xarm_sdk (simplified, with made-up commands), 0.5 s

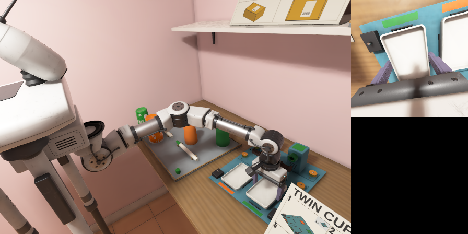R 763 -348 846, -1 0 -100, -11 99 0, 90. Base. Camera 271 -697 1508, 37 80 -48, 86 -48 -15
arm.set_servo_cartesian([763.0, -348.5, 845.8, 179.9, -0.3, -173.9])
arm.set_gripper_position(693)
base.move(0.0, 0.0, 0.0)

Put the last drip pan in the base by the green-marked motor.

arm.set_servo_cartesian([762.4, -349.7, 842.4, 180.0, -0.2, -174.4])
arm.set_gripper_position(677)
base.move(0.1, -0.1, 0.0)
